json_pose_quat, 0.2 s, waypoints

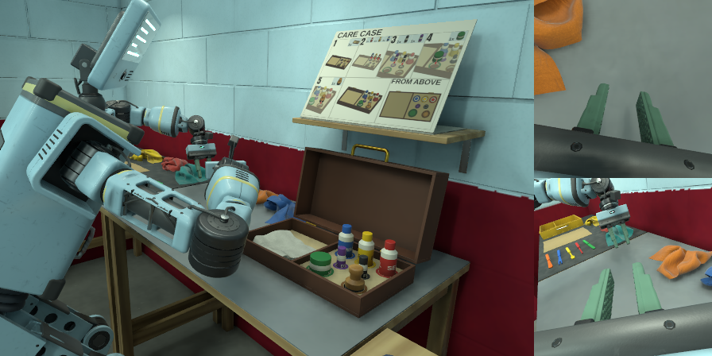R 469 -97 211, 36 92 -13, 93 -37 0, 24. L 577 228 102, -7 -50 -86, -98 18 -2, 34. Base. Camera -90 -1109 477, 57 78 -25, 81 -58 3
{"right": {"position": [0.469, -0.097, 0.211], "rotation": [0.369, -0.622, -0.424, -0.544], "gripper": 0.024}, "left": {"position": [0.577, 0.228, 0.102], "rotation": [0.194, 0.618, -0.742, 0.174], "gripper": 0.034}, "base": [0.000, 0.000, 0.000]}

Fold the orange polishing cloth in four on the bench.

{"left": {"position": [0.598, 0.223, 0.095], "rotation": [0.154, 0.599, -0.774, 0.135]}}
